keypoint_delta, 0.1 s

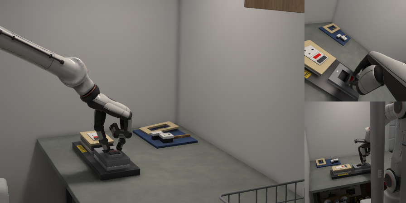R -124 537 1593, 0 100 0, 91 0 40, 8, tips 21 45 177, 22 88 179, 9 62 105, -14 57 94, -30 55 85. Camera 1485, 0 24 97, 100 -1 0

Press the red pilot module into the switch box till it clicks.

R502491502459499481538499515t499469499i498530499m500500500r500500500l500500500
